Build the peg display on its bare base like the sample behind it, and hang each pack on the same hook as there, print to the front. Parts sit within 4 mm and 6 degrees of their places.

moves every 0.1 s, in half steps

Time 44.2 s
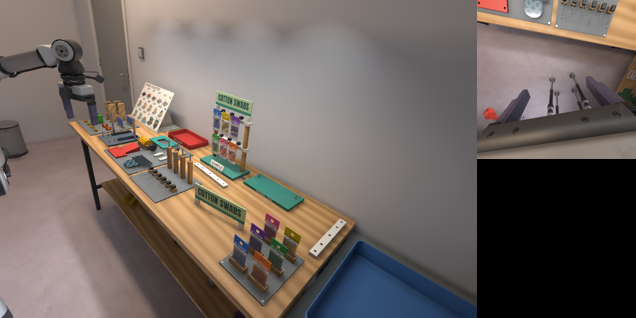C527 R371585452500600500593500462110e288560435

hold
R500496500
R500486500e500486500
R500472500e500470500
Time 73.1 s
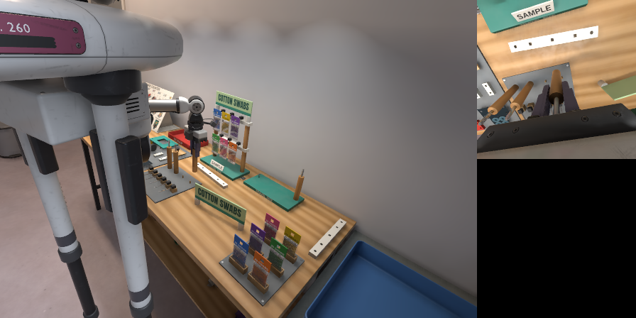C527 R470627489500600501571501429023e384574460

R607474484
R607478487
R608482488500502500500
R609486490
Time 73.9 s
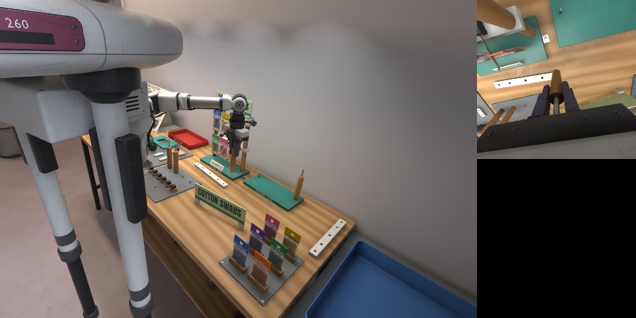C527 R514620486500600500570500429023e424569476

R607506518500502500500
R606514530
R599520541
R586526554
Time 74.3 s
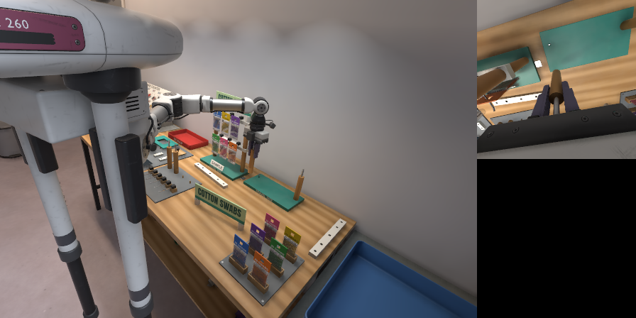C527 R536623491500600499569500428023e446570477

R569528561
R548526556
R530520545
R513510525
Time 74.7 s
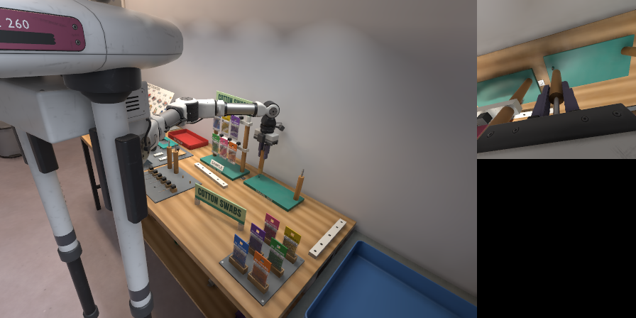C527 R547627502500600500569500428023e461572475

hold
hold
R498500501
hold
hold
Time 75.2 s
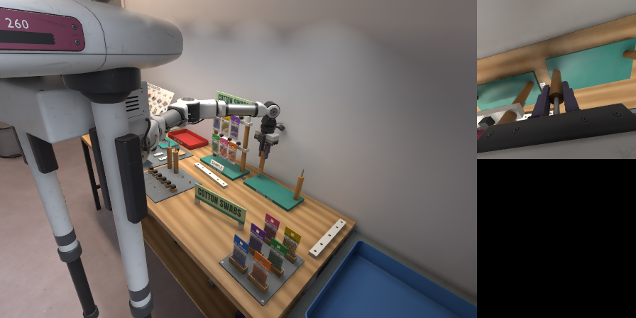C527 R548628503500600500569500428023e461572474

hold
R495502504
R492506506502500499500
hold
hold
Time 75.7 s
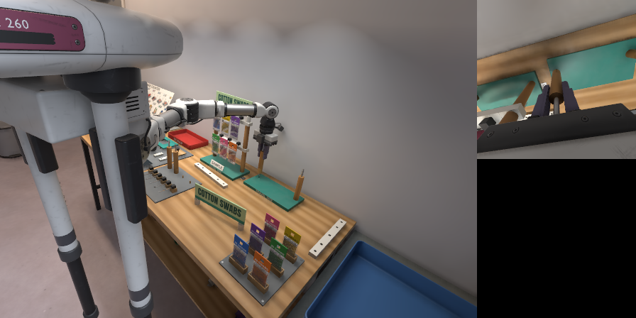C527 R547629504501600501569500428023e460572475

hold
hold
hold
R500502500
R500506500
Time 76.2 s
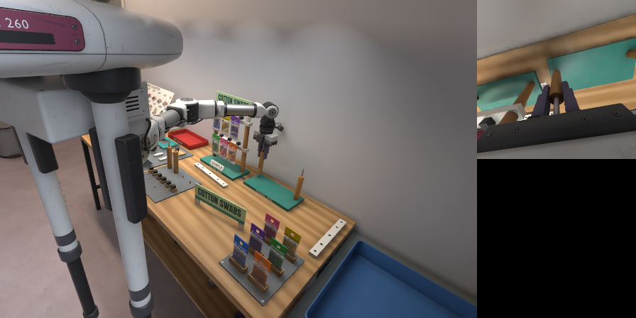C527 R547629504501600501569500428023e460572475

R500510500
R500512500
R500512500
R500512500
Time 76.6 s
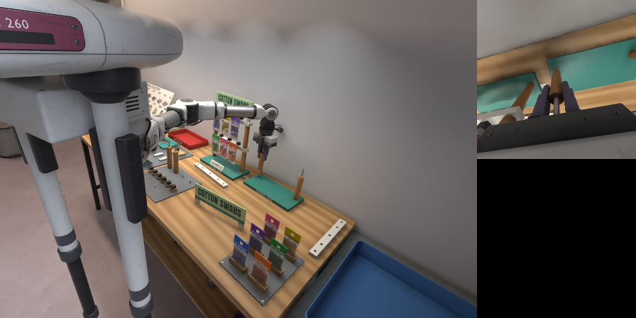C527 R547631504501600501569500428023e460573475

R500512500
R500514500
R500512500
R500512500
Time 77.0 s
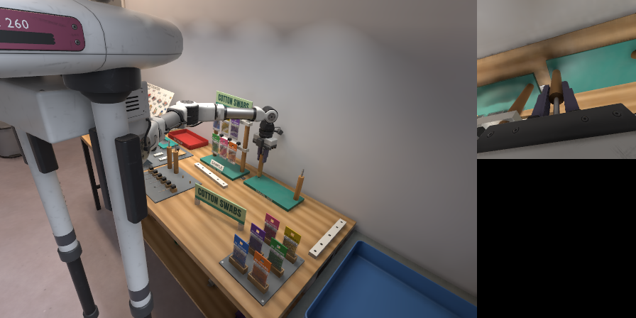C527 R547633504501600501569500428023e460575475

R500512500
R500512500
R500510500
R500506500
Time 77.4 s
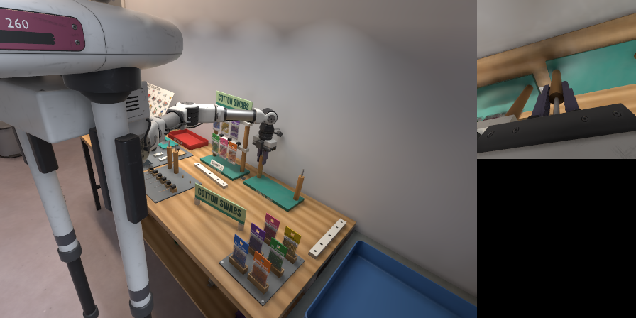C527 R547636504501600501569500428023e460576475

hold
hold
R500502500500500500517
hold
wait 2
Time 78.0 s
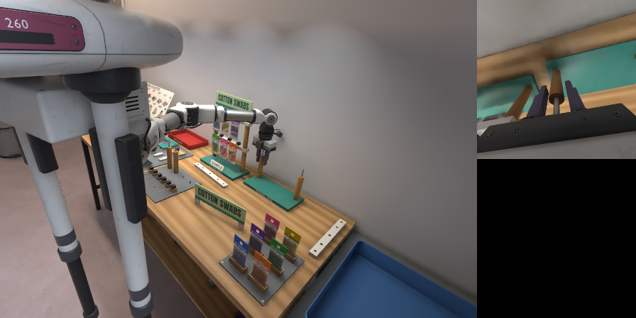C527 R547636504501600501569500428040e460576475

hold
hold
hold
hold
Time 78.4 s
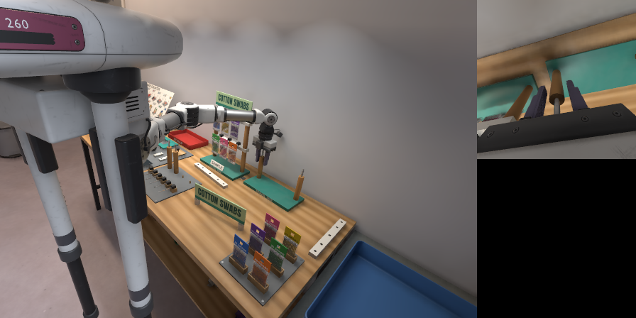C527 R547636504501600501569500428040e460576475

hold
R494492495500500500510
R486484488
R477476479
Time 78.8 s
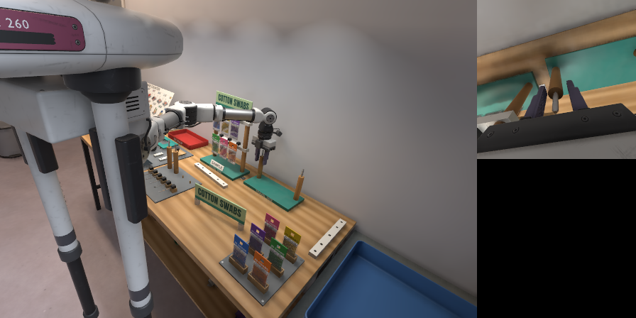C527 R545634502501600501569500428045e458575475

R476472470
R488478447
R505490422e490500503
R522504405501500502500
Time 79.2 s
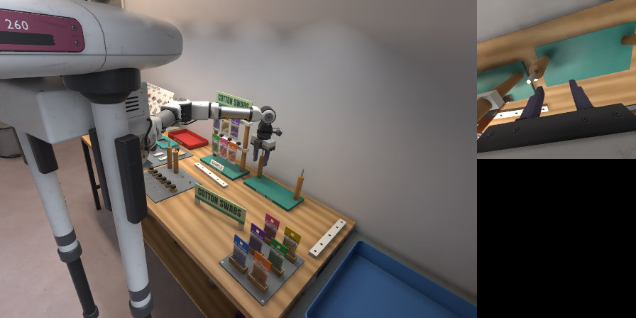C527 R544631490501600501569500428050e453574476

R534510401
R543514399
R549518400
R554524404497498500500
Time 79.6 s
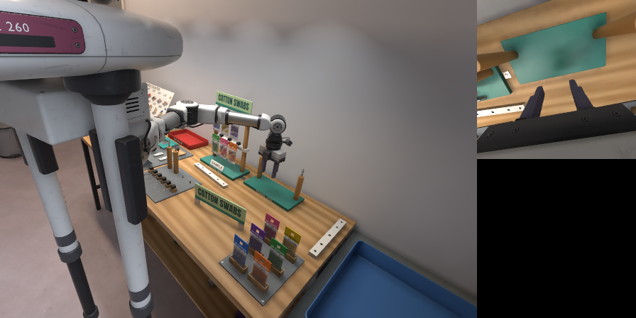C527 R553634469500600502570501428050e460575475

R558526406
R560526409e567518476
R564526411500500500500e572522470
R566528415
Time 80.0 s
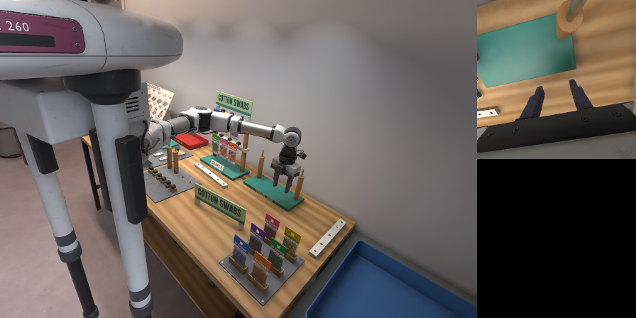C527 R565640451500600501570500429050e474578470

R568530416
R567532419500498500500
R569532418
R570530419
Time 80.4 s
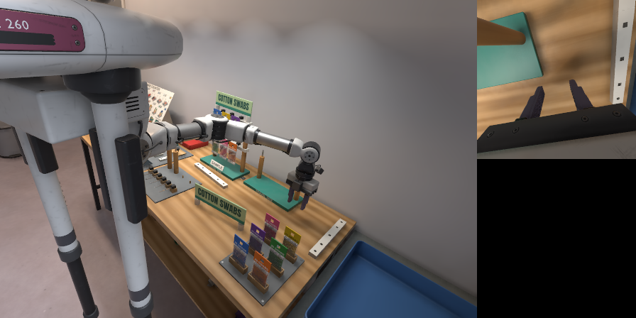C527 R579646434500600501571501429050e490581460

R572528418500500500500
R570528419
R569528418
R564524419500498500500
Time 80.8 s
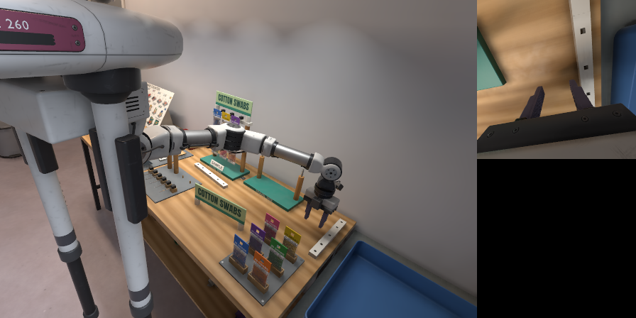C527 R594652417500600500571501429050e506584446

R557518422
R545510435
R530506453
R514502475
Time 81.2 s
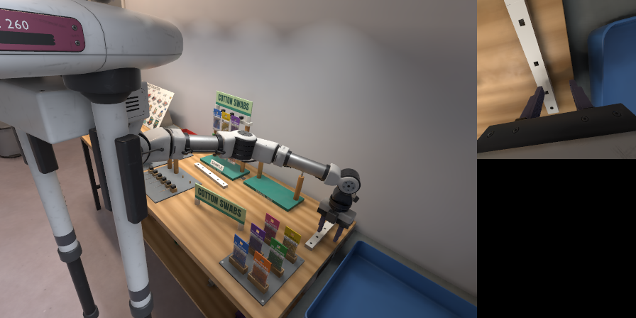C527 R602654405500600500571501430050e515585432

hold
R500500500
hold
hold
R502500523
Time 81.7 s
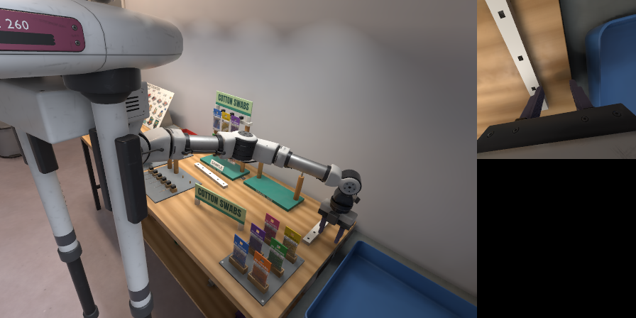C527 R602654404500600500571500430050e516585431

R505500548
R508500576497496500500
R510502585
R508502576500496500500
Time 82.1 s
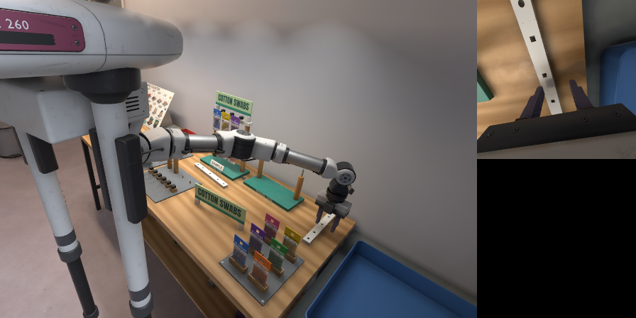C527 R604654420500600499573499431050e515585433

R506504552
R504514526
R503528510
R500536500
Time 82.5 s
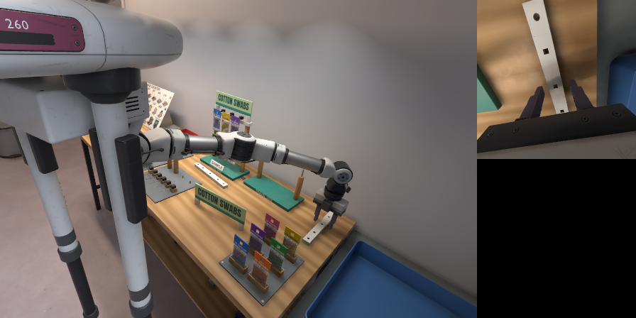C527 R605658425500600500573500432050e515587432

R500532500
R499518498
R500506500
hold
hold
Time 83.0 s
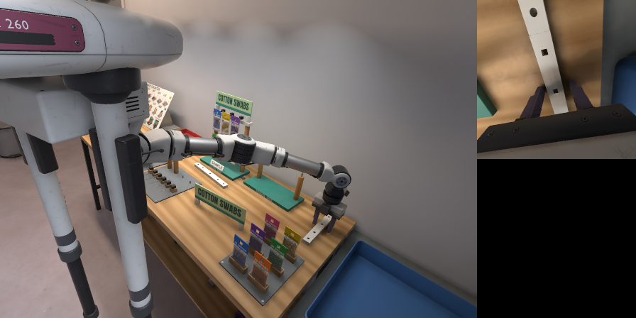C527 R604661425500600500573500432050e515589432

R500500500500500500460
R500500500500500500460
R500500500500500500460
R500500500500500500460
R500500500500500500467
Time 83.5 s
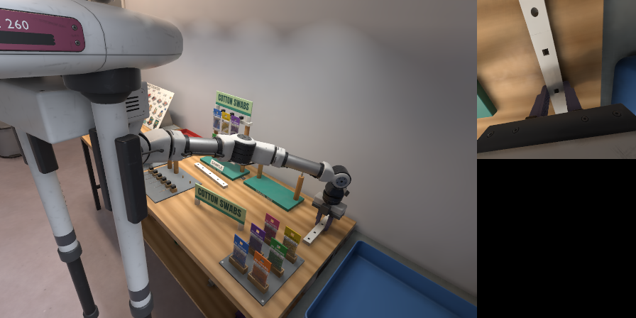C527 R604661425500600500573500432027e515589432

hold
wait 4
R500488500
R500474500
R498446501500498500500
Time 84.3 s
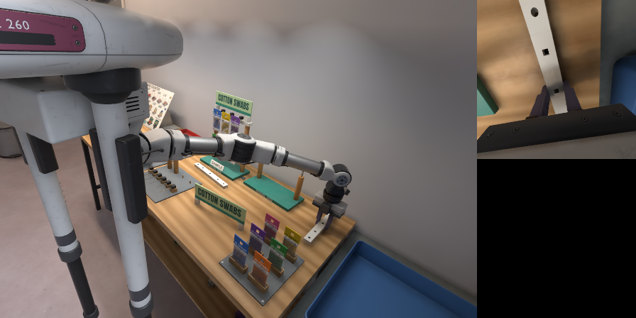C527 R605659425500600500573500432027e515588432

R497424502500494500500
R490402507500486500500
R482394513500480500500
R474392522500474500500
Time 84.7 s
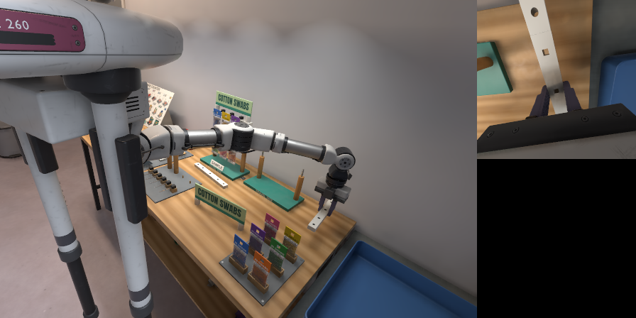C527 R602641426500600500579500438027e512579438

R467398526498468501500e472460543
R464414531498462501500e466464542
R463428534501462502500e464468539
R463440537501462502500
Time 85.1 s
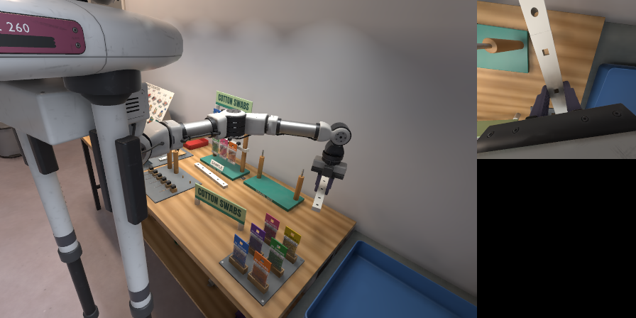C527 R595623432500600500591500460027e505570447

R463448537500462503500
R464460539500460500500
R465468540500460500500
R465474540500462500500
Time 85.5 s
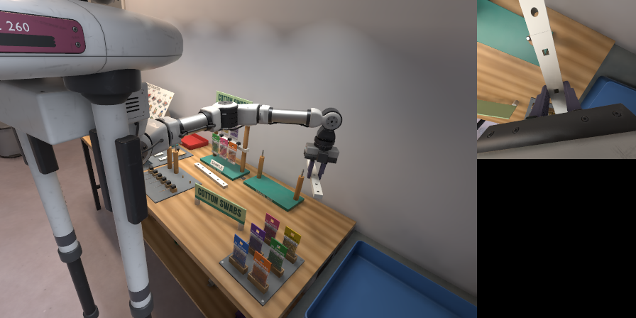C527 R588614440500600500599500487027e498566454

R467478539501462502500
R467482539501462502500
R468486538498462501500
R468490541500462500500
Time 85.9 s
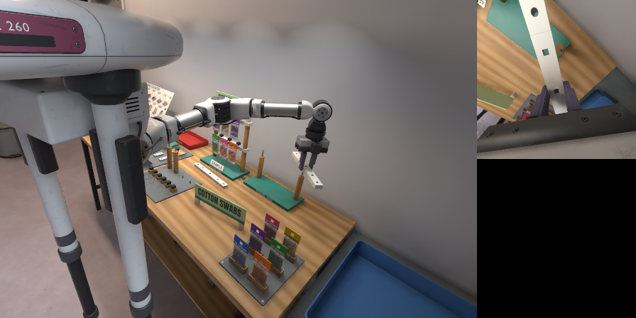C527 R581610448500600500599500514027e491564459

R469492540500462500500
R468496538501462502500
R468498538500460500500
R468500538500460500500
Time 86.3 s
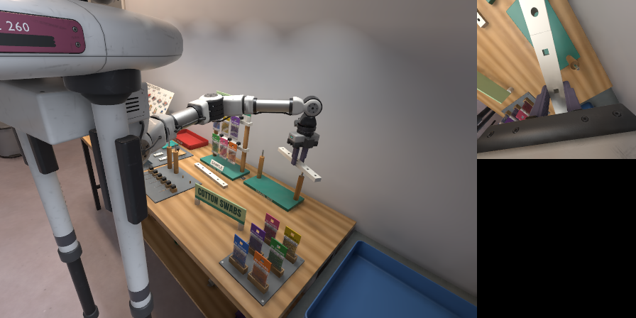C527 R574609456500600500592500540027e485563464

R467502539500462500500
R466504535501464502500
R466506532501466502500
R472504526500472500500
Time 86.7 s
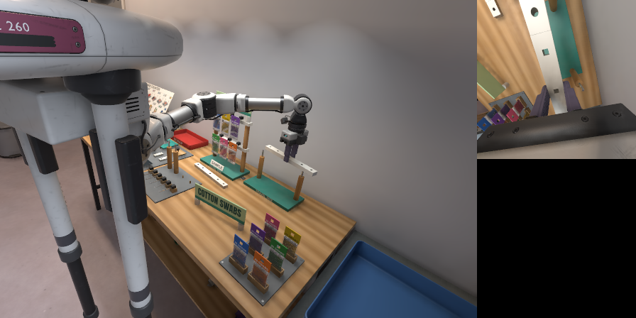C527 R567610463500600500578500563027e478563468

R477504519500480500500
R488502511
hold
R500500500
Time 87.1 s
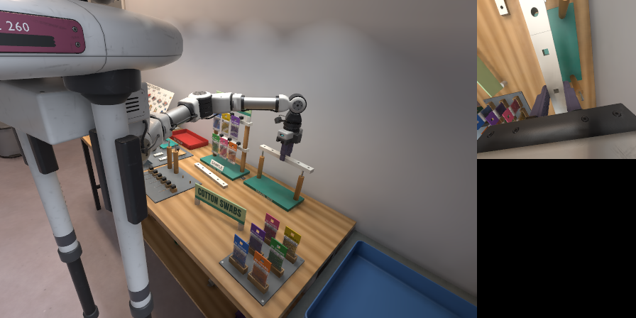C527 R565610466500600500572500570027e474564469

hold
R500500500500498500500
hold
hold
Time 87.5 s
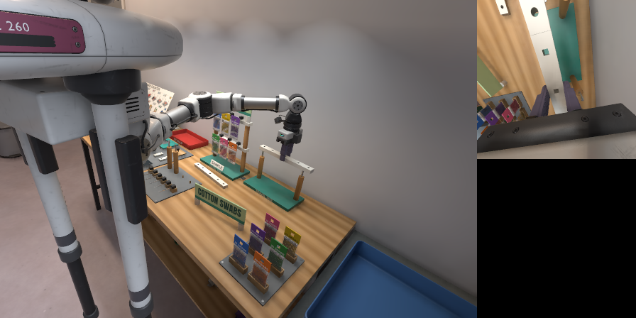C527 R565611466500600500571500570027e474564469

hold
R501504522
R503508545
R505514568
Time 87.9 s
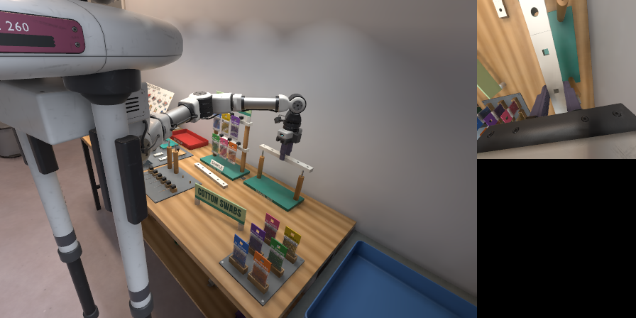C527 R565611469500600500571500570027e475564469

R508518576502500499500
R508522561
R505522538
R502514516502500499500
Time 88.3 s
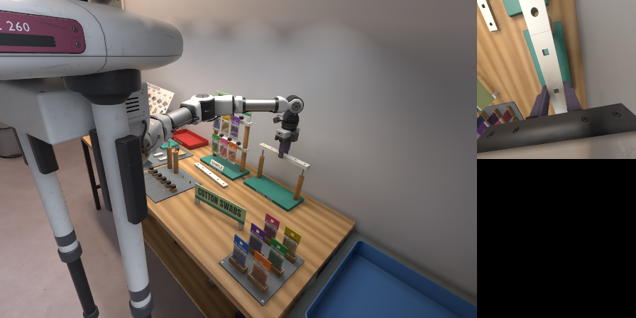C527 R566615482500600500571500570027e477566468

hold
hold
hold
R500500500
R500504500
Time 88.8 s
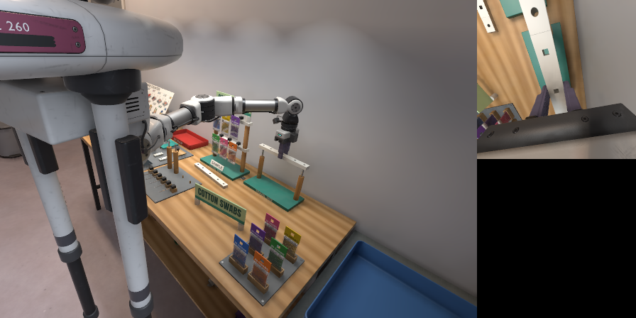C527 R566616483501600501571499570027e476566468

R500510500
R500512500
R502512499
R502512499
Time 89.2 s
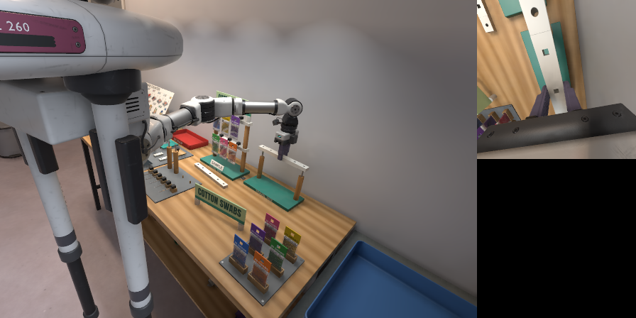C527 R566618483501600501571499570027e476567469

R500512500
R500512500
R500512500
R500512500
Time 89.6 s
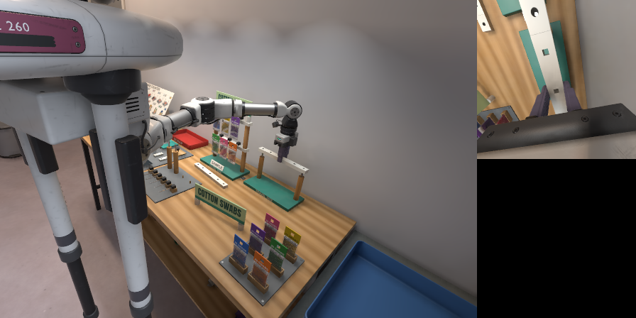C527 R566621483501600501571499570027e476569469

R500510500
R500510500
R500512500
R500512500
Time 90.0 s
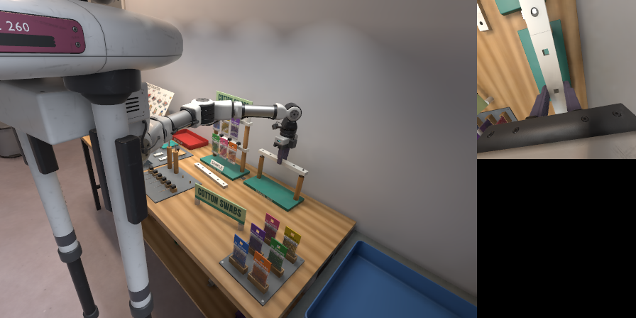C527 R566623483501600501571499570027e476570469

R500512500
R500512500
R500512500
R500512500
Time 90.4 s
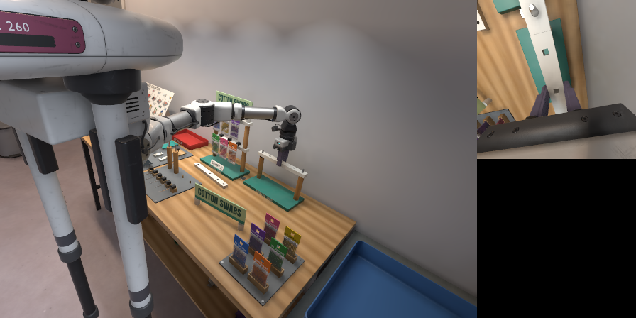C527 R566626483501600501571499570027e476571469

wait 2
R500502500
hold
R500502500501500502513
hold
